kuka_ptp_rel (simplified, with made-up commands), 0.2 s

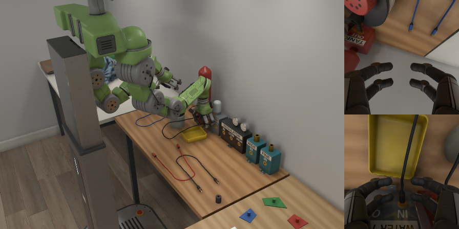R joints -25 20 22 53 36 -113 -30, 542 19 40, 3 0 -100, -4 100 0, 34, tips 18 -25 131, 18 25 131, -18 25 131, -18 -25 131. L joints 9 -24 34 113 150 98 70, 511 270 193, 64 11 -76, -29 95 -11, 33, tips 18 24 131, 18 -25 130, -18 -25 131, -18 25 131. Torso joints 742. Base. Camera -379 -1300 1061, 42 76 -51, 86 -50 -5

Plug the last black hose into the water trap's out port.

R: PTP_REL {A1 0.06, A2 -1.82, A3 1.74, A4 3.45, A5 2.20, A6 -4.36, A7 2.23}
R: GRIP(33.6)
L: PTP_REL {A1 -0.03, A2 -0.63, A3 2.33, A4 -0.25, A5 -3.08, A6 6.11, A7 -2.36}
L: GRIP(33.3)
SET_torso({t1 -1.6})
